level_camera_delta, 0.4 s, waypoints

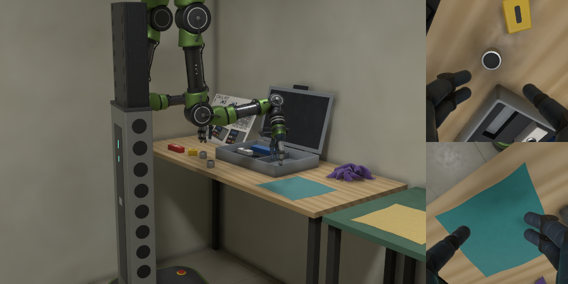R 276 579 2183, 0 100 1, -16 -1 99, 66, tips 0 -42 145, 12 41 147, -12 41 147. L -34 605 2706, 1 100 0, 42 0 91, 63, tips 0 41 145, 12 -39 146, -12 -39 146. Base. Camera 712, 0 23 97, 100 0 0

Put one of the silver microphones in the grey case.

R500500500500500500501t500500500i500500500m500500500 L482535498500495501501t500500500i500500500m500500500 B500500500
